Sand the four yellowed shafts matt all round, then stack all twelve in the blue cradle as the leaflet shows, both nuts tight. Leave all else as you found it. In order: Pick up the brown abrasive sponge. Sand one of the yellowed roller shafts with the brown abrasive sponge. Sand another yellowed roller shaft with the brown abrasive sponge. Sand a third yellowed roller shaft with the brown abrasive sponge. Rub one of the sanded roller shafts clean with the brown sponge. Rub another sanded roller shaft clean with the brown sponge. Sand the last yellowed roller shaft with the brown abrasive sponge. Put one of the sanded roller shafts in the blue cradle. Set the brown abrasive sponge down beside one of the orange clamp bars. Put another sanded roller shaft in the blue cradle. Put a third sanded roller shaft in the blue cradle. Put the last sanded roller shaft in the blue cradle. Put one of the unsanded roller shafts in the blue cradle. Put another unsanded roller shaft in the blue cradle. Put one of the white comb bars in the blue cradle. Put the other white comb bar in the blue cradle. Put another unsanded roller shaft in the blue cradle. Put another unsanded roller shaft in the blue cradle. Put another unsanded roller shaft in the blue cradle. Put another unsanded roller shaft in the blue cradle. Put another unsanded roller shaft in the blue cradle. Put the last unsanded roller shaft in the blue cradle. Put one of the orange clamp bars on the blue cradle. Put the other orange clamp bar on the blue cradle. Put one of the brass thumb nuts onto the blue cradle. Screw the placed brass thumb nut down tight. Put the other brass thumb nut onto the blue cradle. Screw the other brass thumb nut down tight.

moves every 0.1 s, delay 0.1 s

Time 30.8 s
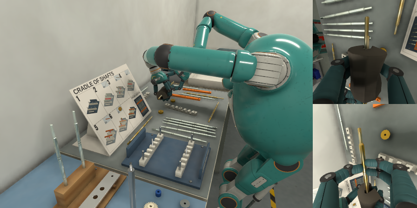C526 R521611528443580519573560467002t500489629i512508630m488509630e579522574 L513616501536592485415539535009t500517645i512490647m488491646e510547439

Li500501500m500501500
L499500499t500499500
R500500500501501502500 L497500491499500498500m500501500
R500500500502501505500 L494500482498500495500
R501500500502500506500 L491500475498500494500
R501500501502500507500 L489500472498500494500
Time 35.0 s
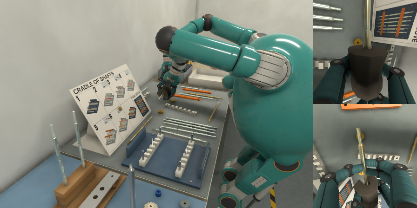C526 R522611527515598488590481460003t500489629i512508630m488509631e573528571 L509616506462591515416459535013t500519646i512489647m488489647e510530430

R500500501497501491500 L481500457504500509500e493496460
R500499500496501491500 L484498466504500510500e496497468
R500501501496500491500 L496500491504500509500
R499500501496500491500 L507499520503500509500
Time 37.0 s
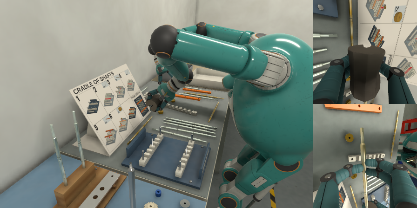C526 R522611527542588478580452464003t500488629i512508630m488508631e565537564 L493615473438574525431433528013t500519646i512488647m488489647e508528401

hold
hold
R500500499500500500500 L500500500
hold
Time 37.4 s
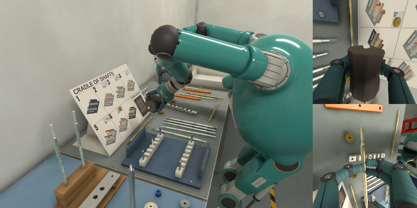C526 R522611527541588477581453464003t500488629i512508630m488508631e565537565 L493615473438574525432433529013t500519646i512488647m488489647e508528401

R500500501 L499500499500500499500
R499502506501500502500e500496500 L495495497499500498500t500502500i500497500m500496500
R496506513502499505500 L489489494498500496500t500512500i500484500m500484500
R492513525504499509500 L478480487496500491500t500519500i500476500m500475500
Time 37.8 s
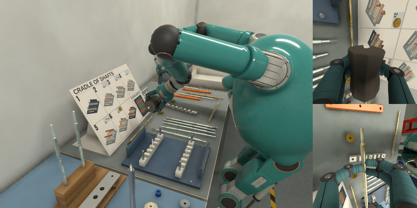C526 R522611528541589478581454464003t500488629i512508630m488508631e565537565 L492614472439575525431434529014t500519646i512488647m488489647e508527400

R489521537507499513500 L468472480494499487500t500517499i500477499m500477499
R487524545508498516500 L462464478494500485500t500512499i500483498m500482499
R487525547509498517500e514501517 L461461477494500484500t500506498i500489497m500489498
R487526547509498516500e513502515 L461462477494500484500i500494498m500494499
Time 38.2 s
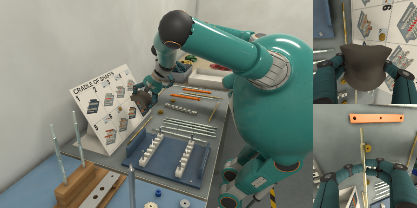C526 R516621545521597488589476462003t500488629i512508630m488508631e571538572 L478601463455587518419451533065t500542646i512460647m488460647e516515386

R487522542508498515500e512504513 L464466479494500485500t500495500i500504500m500504500
R490518532506499512500 L474475485495501488500t500482498i500516499m500516499
R494510521504499508500 L484483491497501493500t500469494i500526497m500526496
R498506510 L493493495498500497500t500465490i500529495m500529494
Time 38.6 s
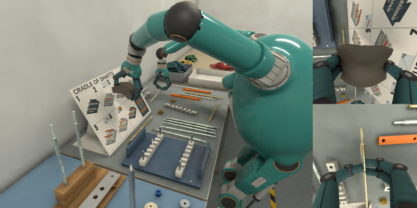C526 R510629560503600498593496462003t500488629i512508630m488508631e575539576 L465588455472595512412469536065t500541645i512459646m488459646e517513385

Lt500475493i500522496m500522496
R499499500500500501500 Lt500488498i500513499m500513499
Lt500500503i500505501m500505501
Lt500505505i500500503m500500503
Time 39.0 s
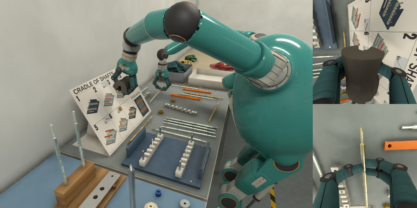C526 R509631563500600500593500463003t500488629i512508630m488508631e576540577 L464586454474596511411472536010t500511638i512484642m488484642e517513386

Lt500505504
Lt500503503i500499502m500499502
Lt500501501
hold
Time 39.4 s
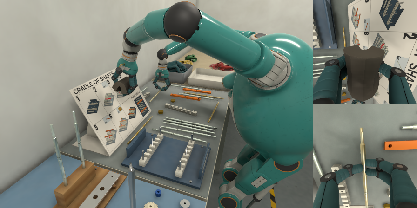C526 R509631563500600500593500463003t500488629i512508630m488508631e576540577 L464586454474596510411472536021t500520645i512481646m488481646e517513386

R501500500 Lt500500501i500501500m500501500
R501504500
R500510500 Li500501500m500501500
R500516501
R500520501 Lt500498499
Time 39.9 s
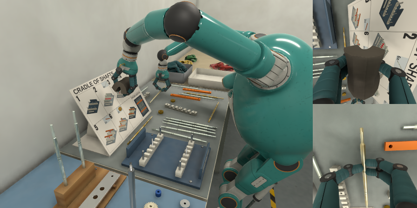C526 R510634563500600500593500463003t500488629i512508630m488508631e575542577 L464586454474596510411472536024t500522646i512480646m488481646e517513386

R500518501
R500513500
R500508500
R500505500 Lm500501500
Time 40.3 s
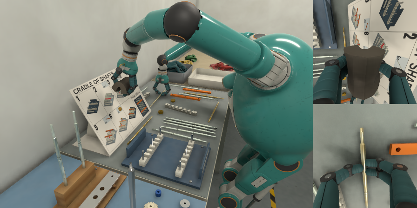C526 R510641563500600500593500463002t500489629i512508630m488508630e574547576 L464586454474596510411472536025t500522646i512480647m488481646e517513386

hold
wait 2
Rt500510494i500493496m500490494
Rt500501500i500499500m500499500
Rt500499500i500501500m500501500
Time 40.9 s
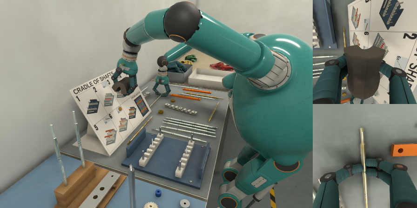C526 R510642563500600500593500463003t500488629i512508631m488508630e574547576 L464586454474596510411472536025t500522646i512480647m488480647e517513386

Rt500497500i500503500m500503500
Rt500496499i500504499m500504499
R500501500t500493499i500508499m500508499
Rt500494500i500507500m500507500
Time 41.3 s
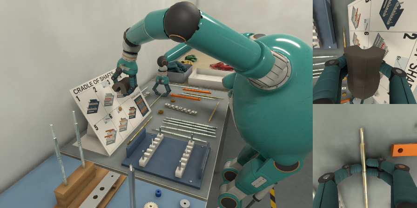C526 R510642563500600500593500463012t500484629i512512630m488512630e574547576 L464587454474596510411472536025t500522646i512480647m488480647e517513386

Rt500498500
hold
hold
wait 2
R500495500m500501500e499493499
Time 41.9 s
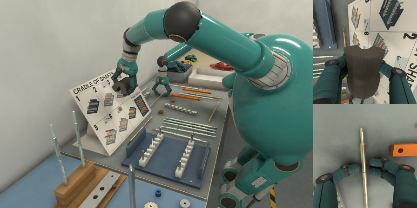C526 R510642563500600500593500463019t500481629i512517631m488517630e574547576 L464586454474596510411472536025t500522646i512480647m488480647e517513386

R500490500500501500500
R499483499500505500500
R499481496500511500500
R497485492500523500500
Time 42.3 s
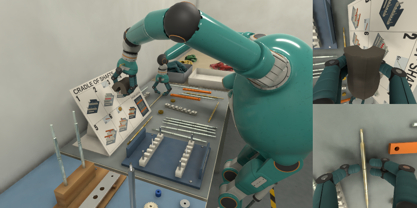C526 R509637563500600500591500458019t500481629i512517631m488518630e575542576 L464586454474596511411472536025t500522646i512480647m488480647e517513386

R496493489500535500500
R494496488500541500500e492493491
R494497488499543501500e491491490
R494497487499545501500e492492490
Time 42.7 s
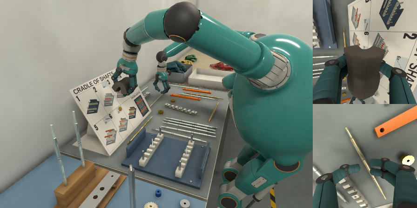C526 R508634558500600500558500418019t500481629i512517631m488518630e572539573 L464587454474596510411472536025t500523646i512480647m488480647e517514386

R495496486500545501500e493493490
R495497486500544501500e492494489
R494498487499544501500e492494489
R494498487499544500500e492494488
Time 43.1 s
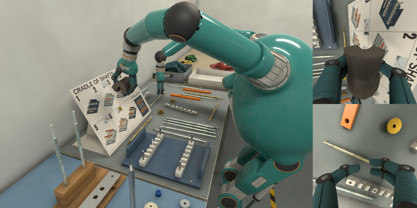C526 R506632552500600500494500400019t500481629i512517631m488518630e568536568 L464586454474596511411472536025t500523646i512480647m488480647e517513386

R495497487499544500500e492494488
R494495487500544501500e493492488
R495497487500545501500e492493487
R495498486499544501500e492494487
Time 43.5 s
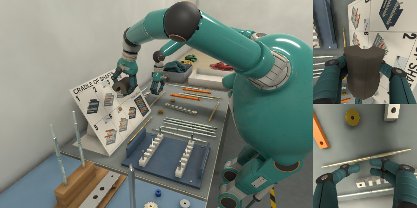C526 R503631546500600500434500425019t500481629i512517631m488518630e565533563 L464587454474596510411472536025t500523646i512480647m488480647e517514386

R494496487499544501500e493492486
R495498487499544501500e493496488
R494497487499544501500e495500492
R495497487499543500500e495499491
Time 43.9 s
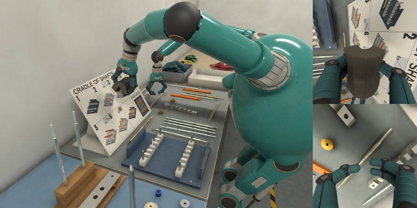C526 R501630541500600500402500481019t500481629i512517631m488518630e562531558 L464587454474596510411472536025t500523646i512480647m488480647e517513386

R495497489499539500500e495499491
R497499491500529501500e497501496
R498498494500518501500e499501499
R500500498500509500500
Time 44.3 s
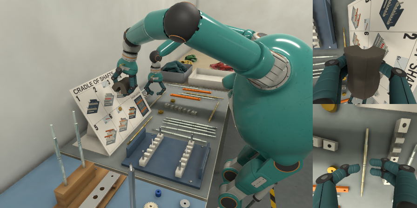C526 R499629536500600500404500528019t500481629i512517631m488518630e561531555 L464586454474596511411472536025t500523646i512480647m488480647e517514386

hold
hold
hold
hold
R500504500
